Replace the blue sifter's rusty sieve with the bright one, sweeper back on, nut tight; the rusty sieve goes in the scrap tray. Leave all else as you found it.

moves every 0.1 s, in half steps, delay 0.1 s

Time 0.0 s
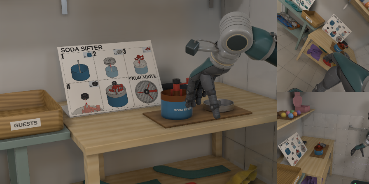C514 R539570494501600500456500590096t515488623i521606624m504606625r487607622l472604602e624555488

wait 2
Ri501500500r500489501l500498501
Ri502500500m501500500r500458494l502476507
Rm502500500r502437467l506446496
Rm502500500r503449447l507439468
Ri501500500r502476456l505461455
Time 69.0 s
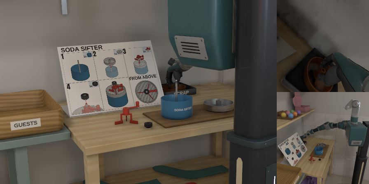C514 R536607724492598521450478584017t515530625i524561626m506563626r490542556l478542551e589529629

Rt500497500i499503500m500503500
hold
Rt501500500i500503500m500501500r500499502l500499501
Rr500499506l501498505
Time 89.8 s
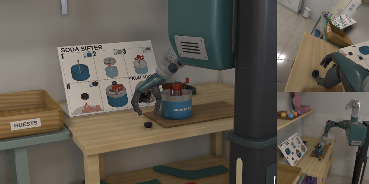C514 R504600597500600500400500501039t515520624i523574625m506574625r490541566l479539559e600525628

R502538496t500503500i500499500m500498500
R502546496t500505500i500497500m500496500
R500540496
R500532496t500504500i501497500m501496500
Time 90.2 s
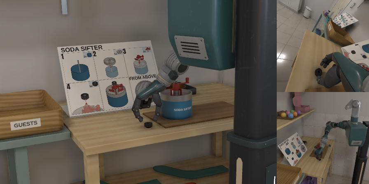C514 R504608597500600500400500502032t515524624i523571625m506570625r490541566l479539559e599530627

R500524496t500504500i501497500m501496500
R498512498i500497500m500496500
Ri500497500
Rt500499500i500499500m500501500
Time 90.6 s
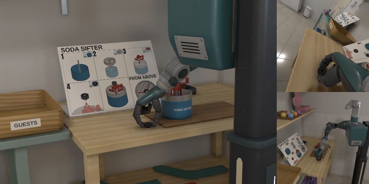C514 R504612597500600500400500501025t515527624i524568625m506567625r490541566l479539559e599532627

Rt500505499m500498499
Rt500509498i499498500m500496499r500500497l501500497
hold
Ri499497500m500495499r500500497
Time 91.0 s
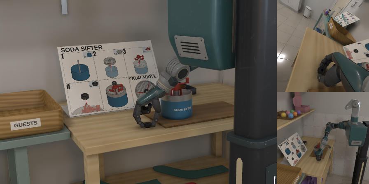C514 R504612597500600500400500501023t515529624i523567625m506567625r490540563l479539557e599532627

Rt501509498i500496499m500494498r500500497l501500498
Rt501511497i500495498m500493497l500500498
Rt501512497r500500497l500500498
R500496498500498500500t501513497i499495499m500493498r500500497l500500498
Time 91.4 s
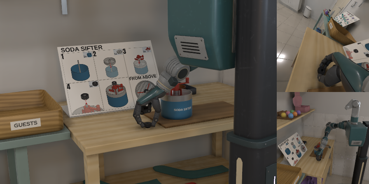C514 R504612597500600500400500502021t515529624i524566624m506566625r490540560l479539555e599532627

R500478498500486500500l500501498e497466510
R500456498500472500500r500501497l500501498e492436517
R498434498500460500500t500513496i499494499m499492497l500501498
R500424496500452500500t501515495i499493498m499491496
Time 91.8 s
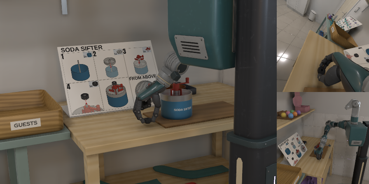C514 R505604597500600500401500484021t516530624i524566625m506566625r490541557l479540552e597521630

R500418498500450500500t501518494i499492498m499489496r499501499l500501499e479394514
R500418500500450500500
R498418500500450500500r500502499e504460498
R500416500500442498500e518502498
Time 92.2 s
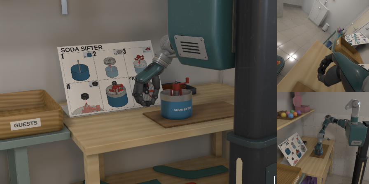C514 R504587598499600501413500451020t515530624i524566625m505565625r490542556l478541551e595504631

R508412503500426498500e512528499
R513410511500412500500e490520503
R526432522498400500500e471510507
R539460536500392498500e457502508
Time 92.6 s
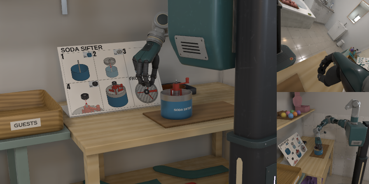C514 R508571600499600501455500411020t515530624i524566625m505565625r490543556l478541551e594507631

R548486547500386498500e451504508
R553498553500386498500e449500505
R555504555500386498500e453492504
R555506555502386498500e460486502
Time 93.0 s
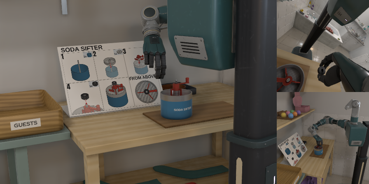C514 R518569611498600499532500405020t515530624i524566625m505565625r490543556l478541551e586507632

R555506553502386496500e470488501
R554504551504392496500e478480500
R546504544504408496500e488468499
R537502536502426498500e492456497
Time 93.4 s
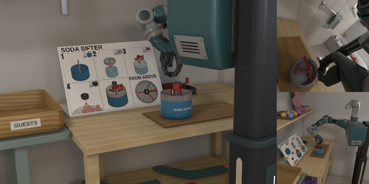C514 R528570621499600499588501452020t515530624i524566625m505565625r490543556l478541551e582502632

R524502524502452498500t500517494r499500500e494468497
R513500513502472498500e496484498
R506500505502488498500t499514496i499493498m501491497
Rt499511497i499495498m501493497
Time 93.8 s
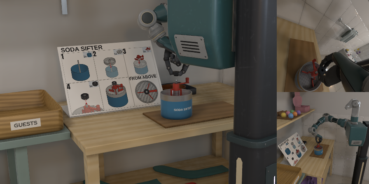C514 R532570625500600499597500475021t515530624i524566625m506566625r490543556l478541551e582498632

R500498498t500511497
Ri499496499
hold
hold
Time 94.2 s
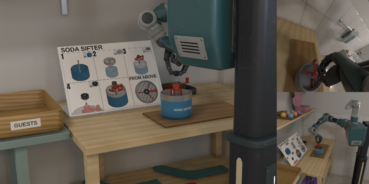C514 R532570625500600500597500475021t514530624i523566625m507566625r490543556l478541551e582498632

hold
R498506498
R498514498
R498522496
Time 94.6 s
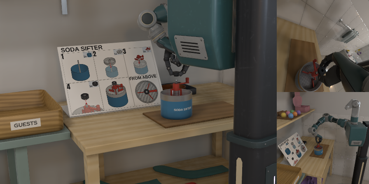C514 R532572625500600500597500475021t514530624i523566625m507566625r490543556l478541551e581498632

R498524496
R500524496
R500522498
R500514498t502512497
